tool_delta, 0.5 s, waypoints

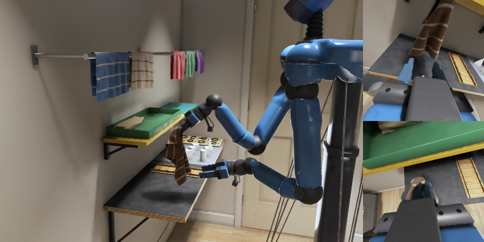R -6 388 1486, -71 69 15, 26 6 96, 11. L 112 565 1433, -92 26 29, 26 -13 96, 50. Base. Camera 1468, 0 22 98, 100 -2 0

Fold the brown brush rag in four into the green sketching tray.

R501506493500500500489 L496499501501509509497
